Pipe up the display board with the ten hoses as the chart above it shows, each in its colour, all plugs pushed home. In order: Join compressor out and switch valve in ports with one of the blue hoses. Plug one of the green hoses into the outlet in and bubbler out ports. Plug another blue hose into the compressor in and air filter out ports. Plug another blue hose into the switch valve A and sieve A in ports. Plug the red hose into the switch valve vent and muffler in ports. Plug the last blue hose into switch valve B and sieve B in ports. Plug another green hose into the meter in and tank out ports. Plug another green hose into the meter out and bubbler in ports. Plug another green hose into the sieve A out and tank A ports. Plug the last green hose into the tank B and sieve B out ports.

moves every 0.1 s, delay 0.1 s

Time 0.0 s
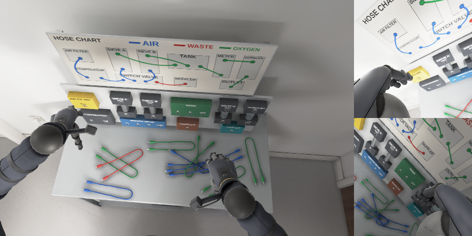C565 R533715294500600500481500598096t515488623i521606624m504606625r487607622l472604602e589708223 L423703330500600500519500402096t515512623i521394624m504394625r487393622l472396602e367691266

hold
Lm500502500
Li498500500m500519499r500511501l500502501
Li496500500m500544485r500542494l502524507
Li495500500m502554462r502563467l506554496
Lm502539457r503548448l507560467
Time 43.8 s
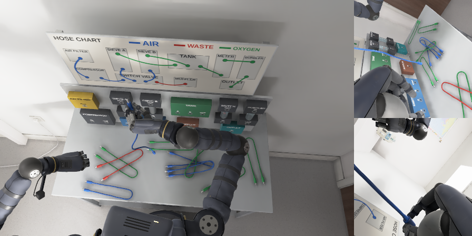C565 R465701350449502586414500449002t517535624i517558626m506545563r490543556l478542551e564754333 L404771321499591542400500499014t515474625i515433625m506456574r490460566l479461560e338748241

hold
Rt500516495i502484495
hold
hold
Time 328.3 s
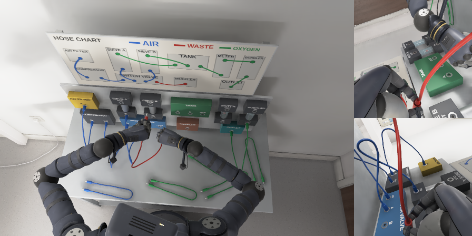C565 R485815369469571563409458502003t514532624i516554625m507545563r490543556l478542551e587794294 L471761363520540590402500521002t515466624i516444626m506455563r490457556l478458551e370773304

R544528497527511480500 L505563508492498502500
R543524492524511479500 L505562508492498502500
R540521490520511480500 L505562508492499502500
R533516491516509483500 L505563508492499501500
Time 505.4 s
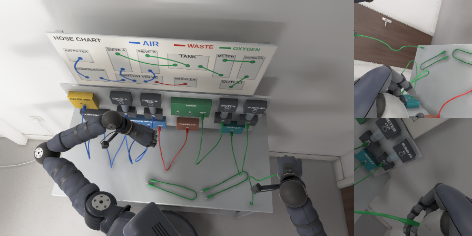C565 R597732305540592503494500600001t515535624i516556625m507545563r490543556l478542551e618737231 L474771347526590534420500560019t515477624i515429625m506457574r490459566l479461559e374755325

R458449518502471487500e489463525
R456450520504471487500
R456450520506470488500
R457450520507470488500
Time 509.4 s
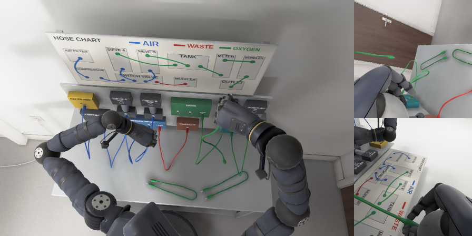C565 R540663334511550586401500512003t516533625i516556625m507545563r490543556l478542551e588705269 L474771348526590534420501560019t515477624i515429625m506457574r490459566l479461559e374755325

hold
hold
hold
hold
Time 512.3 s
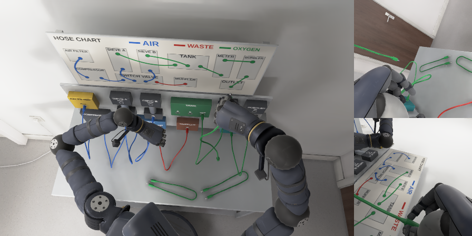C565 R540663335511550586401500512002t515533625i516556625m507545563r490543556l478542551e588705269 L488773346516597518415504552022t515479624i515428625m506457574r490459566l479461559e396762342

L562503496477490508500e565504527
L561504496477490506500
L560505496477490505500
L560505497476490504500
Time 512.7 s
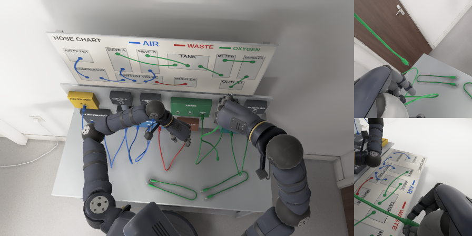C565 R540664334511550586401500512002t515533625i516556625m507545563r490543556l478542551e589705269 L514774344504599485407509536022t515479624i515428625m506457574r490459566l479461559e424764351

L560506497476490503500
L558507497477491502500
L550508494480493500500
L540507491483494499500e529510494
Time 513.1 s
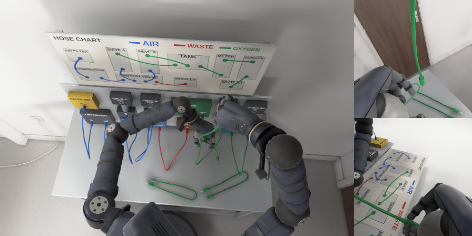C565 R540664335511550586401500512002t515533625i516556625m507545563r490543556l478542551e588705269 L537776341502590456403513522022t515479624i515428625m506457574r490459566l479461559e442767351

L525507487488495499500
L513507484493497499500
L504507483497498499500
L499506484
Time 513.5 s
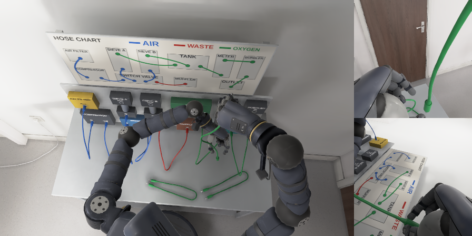C565 R540664334511550586401500512002t515533625i516556625m507545563r490543556l478542551e588705269 L549779335506580440402517513022t515479624i515428625m506457574r490459566l479461559e451771349

L498505488
L499503493
L499501497
hold
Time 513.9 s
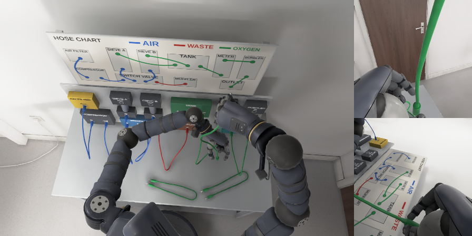C565 R540663334511550586401500512002t515533625i516556625m507545563r490543556l478542551e588705269 L549781330507579440402517512022t515479624i515428625m506457574r490459566l479461559e449774349

hold
hold
L499500501501500502500t500496500i500503500
L498501503502500503500i500504500
L498501502501500502500t500496500
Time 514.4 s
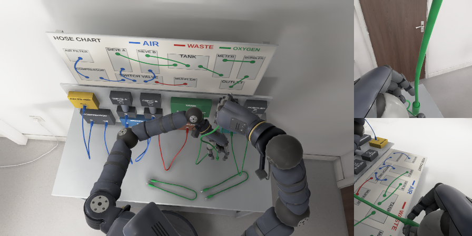C565 R540663334511550586401500512002t515533625i516556625m507545563r490543556l478542551e588705269 L549781331505580441402515512018t516476624i516430625m506457574r490459566l479461559e449773349

Lt499497500i499504500
Lt499497500i499504500
Lt500497500i500504500
Lt500497500i500505500
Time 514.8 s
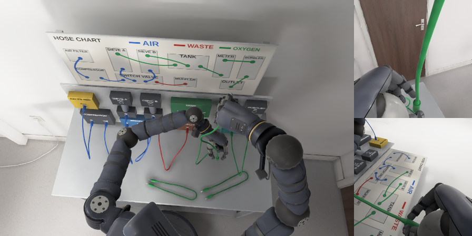C565 R540664335511550586401500512002t515533625i516556625m507545563r490543556l478542551e588705269 L548782331505580441402514512012t515472624i515434625m506457574r490459566l479461559e449773349

Lt500497500i500505500
Lt500497500i500505500
Lt500497500i501505500
Lt500497500i501505500
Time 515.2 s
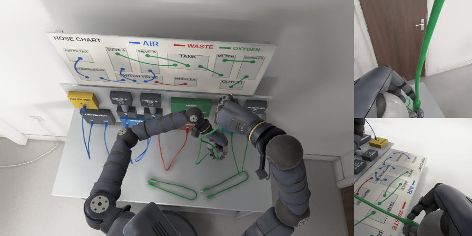C565 R540663334511550586401500512002t515533625i516556625m507545563r490543556l478542551e588705269 L548782331505580441402514512005t515469624i516440626m506456574r490459566l479461559e449773349

Lt500497500i501505500
Lt500496499i500505498
Lt501484495i502516493m500500498r500500498l500500498
Lt503474489i505525487m500500497r500500497
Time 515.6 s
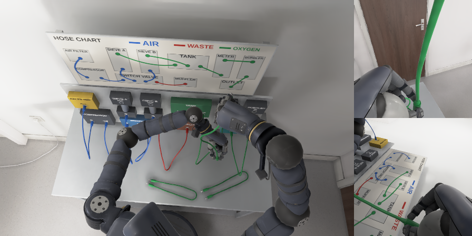C565 R540663334511550586401500512002t515533625i516556625m507545563r490543556l478542551e588705269 L548782331505580441402514512003t515468624i516443625m506456574r490459566l479461559e449773349

Lt504471487i506527486r500500497l500500497
Lt504470487m500500497r500500497
Lt504471487i506527486m500500497r500500497l501499498
Lm500500497r500500497l501499498
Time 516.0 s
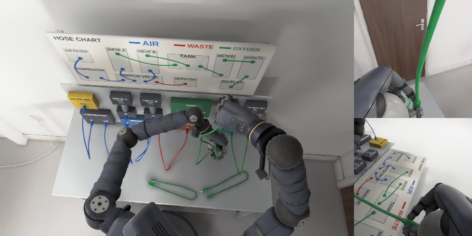C565 R540663334511550586401500512002t515533625i516556625m507545563r490543556l478542551e588705269 L548782331505580441402514512001t515466624i516444625m506456570r490460562l479460556e449773349

L500500499m500500497r500500497l500499498
hold
Lm500500497r500499497l500500498
hold
Lm500500497l500499498
hold
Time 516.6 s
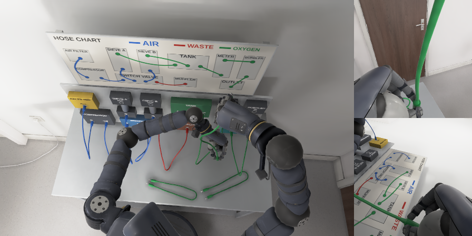C565 R540663334511550586401500512002t515533625i516556625m507545563r490543556l478542551e588705269 L548782331505580441402514512001t515466624i516444625m506456565r490459557l479459552e449773349

R502503498498501500500 L498497500502500500500m500499498r499499499
R504509496495503500500 L495491501505501500500
R508518492491507502500 L490482501509502500500
R513528487487512503500 L484473501515502500500
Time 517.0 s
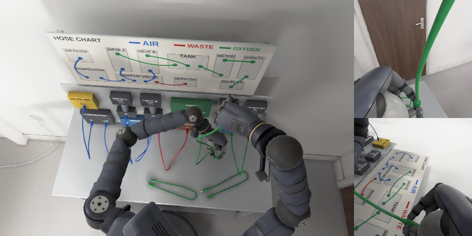C565 R542668333514556582401500517002t515533625i516556625m507545563r490543556l478542551e590706268 L546778331504584446402513514002t515466624i516444625m506455563r490458556l478458551e448769350

R520537483482516505500t501517494i503484494 L478465502520503499500
R524545480478519507500t502520492i504481492 L474458503524504498500e483463508
R526549479477521509500t502523491i504478490 L471454503526505497500e480458507
R527551480477521511500t503525490i501475488e523520483 L470454503526505497500
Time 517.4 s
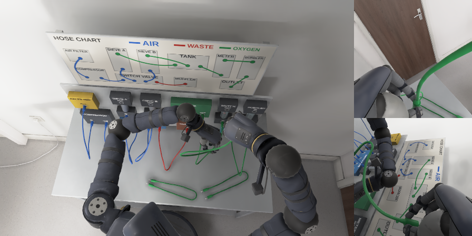C565 R552687324527579556410500543000t512536624i524555626m507545563r490543556l478542551e598712263 L535761334505597478403510523002t515466624i516444625m506455563r490458556l478458551e440754354

R528552480477521513500t507526489i498473485 L470455503526506497500
R529552479479521515500t511529488i504470484 L471455503526506495500
R530553479480521517500t511530487 L470457503526506495500
R531552479481521518500 L470456503525506494500
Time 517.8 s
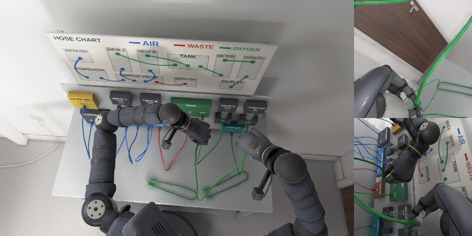C565 R564711314519596520428499569001t513535624i516556625m507545563r490543556l478542551e609725254 L523742337511598517406505534002t515466624i516444625m506455563r490458556l478458551e431740353

R529549480484520518500i506471485 L471456503525507493500
R525544482487518516500 L474456503525507492500
R519534485490513513500 L481455502525508491500
R513523490494509509500t503524491i504478490e508516473 L490453501524508490500
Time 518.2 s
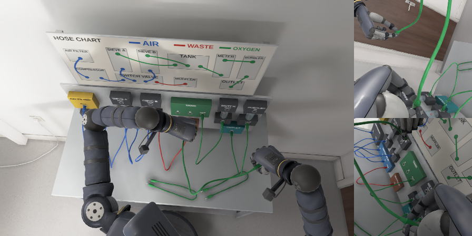C565 R575730305497600498448500586001t516534625i516556625m507545563r490543556l478542551e617739240 L512723339526583549411501545002t515466624i516444625m506455563r490458556l478458551e423731351

R508513495497505505500t502516495i503486494m500500499 L500450501523509488500
R503505498499502502500t502515495 L508448501522509487500
R501501500 L513447501522509486500
Rm500500501 L514447501522510485500
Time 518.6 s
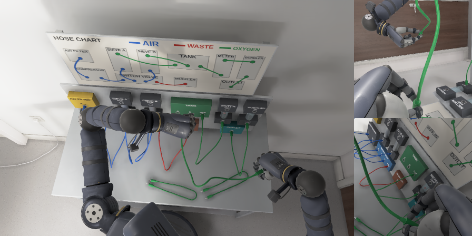C565 R576734303492600496453500588002t516534625i518556625m507545562r490543556l478542551e618741235 L515702340544560567417500555002t515466624i516444625m506455563r490458556l478458551e424726350

L514447501521510483500
L514448502520510483500e508495499
L514451502519509483500
L512456502517508484500
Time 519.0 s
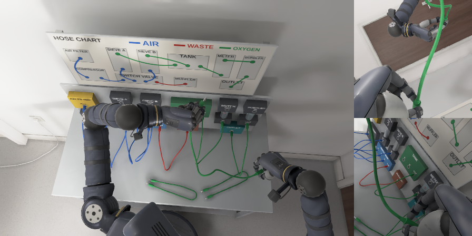C565 R577734304493600496452500588002t517534625i518557625m507545563r490543556l478542551e618741235 L523675341567520572427500568002t515466624i516444625m506455563r490458556l478458551e429722349

L510466502512506487500
L507478502508504491500
L504487500505503495500
hold
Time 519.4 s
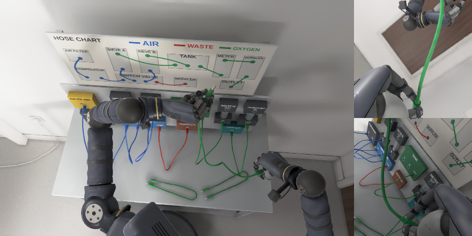C565 R577734304493600496452500588002t517534625i518557625m507545563r490543556l478542551e618741235 L526664341573502569431500573002t515466624i516444625m506455563r490458556l478458551e433722350

L500499500
hold
hold
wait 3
Rt500515495
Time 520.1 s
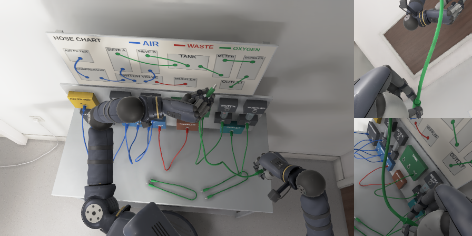C565 R577734304493600496452500588002t517534625i518557625m507545563r490543556l478542551e618741235 L526664341573500568432500573002t515466623i516444625m506455563r490458556l478458551e433722350

hold
hold
hold
hold
hold
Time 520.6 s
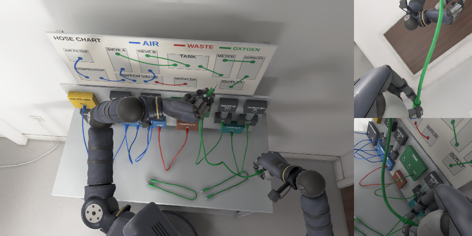C565 R577734304493600496452500588002t517534625i518557625m507545563r490543556l478542551e618741235 L526664341573500568432500573002t515466623i516444625m506455563r490458556l478458551e433722350

hold
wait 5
Rt501513496i501486495
Rt500506498i500494498
Rt500499500i500501500
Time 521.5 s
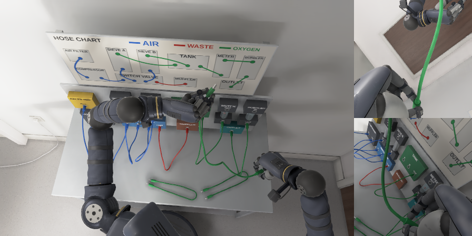C565 R577733304493600496452500588003t516534625i517557625m507545563r490543556l478542551e618741235 L526664341573500568432500573002t516466623i516444625m506455563r490458556l478458551e433722350

Rt500498500i501502500
Rt500497500i501503500
Rt499491500i499511500m500500503r500499502l500499501
Rt499486500i498516500m500498507r500498506l501498505
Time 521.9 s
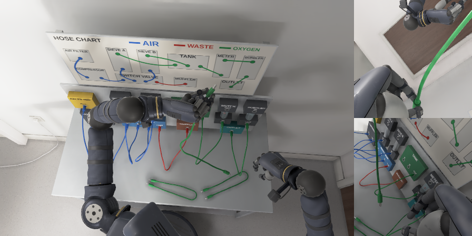C565 R577733304493600496452500588009t516529625i518562625m507545564r490542556l478542551e618741235 L526664341573500568432500573002t516466623i516444625m506455563r490458556l478458551e433722350

Rt499489500m500498508r500499504l500499504
Rm500499507r500499507l501498504
Ri499502500l501499504
Rm500501502l501499504
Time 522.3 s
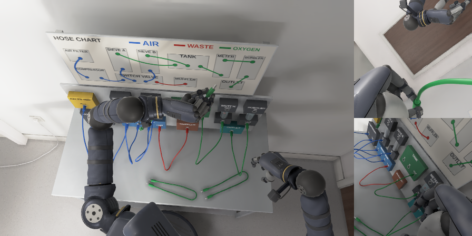C565 R577733304493600496452500588025t515519625i516575625m507543572r490540563l478539556e618741235 L526664341573500568432500573002t515466623i516444625m506455563r490458556l478458551e433722350

Rm500500501r500500502l500500502
Rl500500501
hold
hold
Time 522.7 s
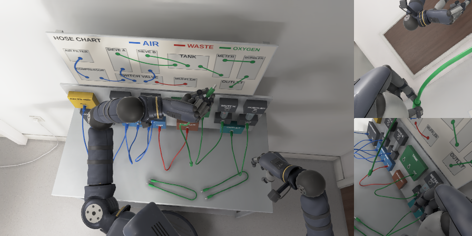C565 R577733304493600496452500588026t515518625i515575625m507543574r490540566l478539559e618741235 L526664341573500568432500573002t516466623i516444625m506455563r490458556l478458551e433722350

R500498500
R500496500
R499493500
R499489500
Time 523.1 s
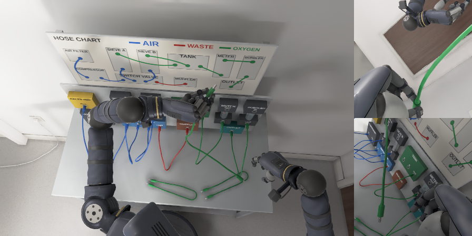C565 R577732304493600496452500588026t515518625i515575625m507543574r490540566l479539559e618741236 L526664341573500568432500573002t516466623i516444625m506455563r490458556l478458551e433722350

R499486500500499499500
R499485499501497498500
R499489498503492496500
R498493496505488494500
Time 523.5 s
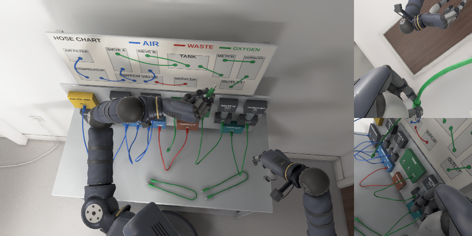C565 R576726303496600498447500585026t515518625i515575625m507543574r490540566l479539559e617737239 L526664341573500568432500573002t515466624i516444625m506455563r490458556l478458551e433722350

R497497493506484492500
R497500491508481490500
R497502491509479490500
R498503490510479490500
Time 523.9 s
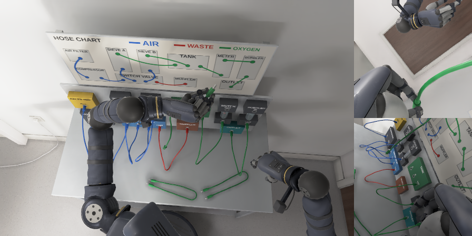C565 R576726301509599510426500568026t515518625i515575625m507543574r490540566l479539559e617738239 L526664341573500568432500573002t516466624i516444625m506455563r490458556l478458551e433722350

R498503490511479491500
R498503490512479493500
R499502490511481494500e503508488
R499502491510483495500
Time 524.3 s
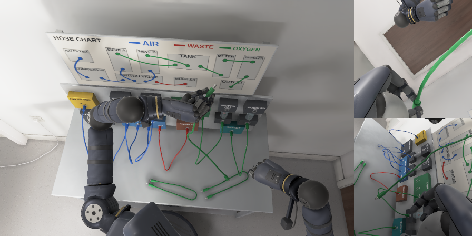C565 R575727298514595528411500545026t515518625i515575625m507543574r490540566l479539559e618741237 L526664341573500568432500573002t516466623i516444625m506455563r490458556l478458551e433722350

R499502494508487497500
R500502496505491499500
R500501498502495499500
hold
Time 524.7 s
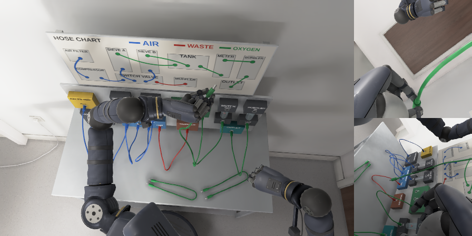C565 R575727295512591540404500529026t515518625i515575625m507543574r490540566l479539559e619745233 L526664341573500568432500573002t516466624i516444625m506455563r490458556l478458551e433722350

R500500501500500500500
hold
hold
hold
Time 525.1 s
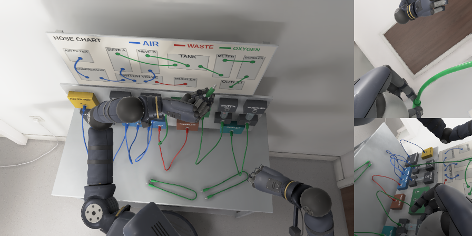C565 R575728296512591540404500529026t515518625i515575625m507543574r490540566l479539559e618745233 L526664341573500568432500573002t515466624i516444625m506455563r490458556l478458551e433722350

hold
hold
hold
hold
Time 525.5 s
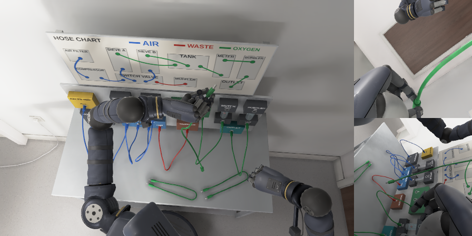C565 R575728296512591540404500529026t515518625i515575625m507543574r490540566l479539559e618745233 L526664341573500568432500573002t516466623i516444625m506455563r490458556l478458551e433722350

hold
hold
hold
Lt502472488r500499500
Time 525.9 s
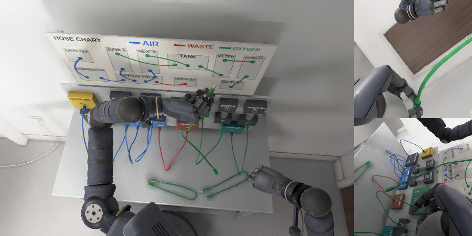C565 R575728296512591540404500529026t515518625i515575625m507543574r490540566l479539559e618745233 L526664341573500568432500573002t516466624i516444625m506455563r490458556l478458551e433722350

hold
hold
hold
hold
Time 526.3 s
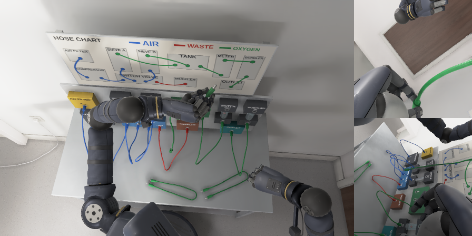C565 R575728296512591540404500529026t515518625i515575625m507543574r490540566l479539559e618745233 L526664341573500568432500573002t514466624i516444625m506455563r490457556l478458551e433722350

hold
hold
hold
hold
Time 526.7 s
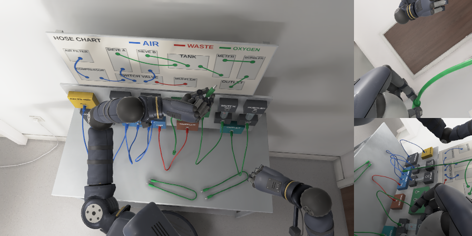C565 R575728296512591540404500529026t515518625i515575625m507543574r490540566l479539559e618745233 L526664341573500568432500573002t514466624i516444625m506455563r490457556l478458551e433722350

hold
Lt504472487
hold
hold
